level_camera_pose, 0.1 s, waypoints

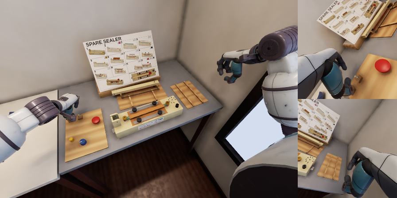R 351 415 504, 1 100 1, -17 -1 99, 10, tips 24 37 133, 26 80 136, 9 55 92. L -411 609 448, -22 96 15, -6 14 -99, 17, tips 24 -32 133, 25 -85 135, 8 -54 93. Base. Head -24 48. Camera 1496, 0 75 66, 100 0 0
R588604376501600501483499599010t500500500i500500500m500500500 L397652362478596515494514401017t500500500i500500500m500500500 B500500500 E500500

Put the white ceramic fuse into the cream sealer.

L397652362478596515494514401015t500498500i501502500
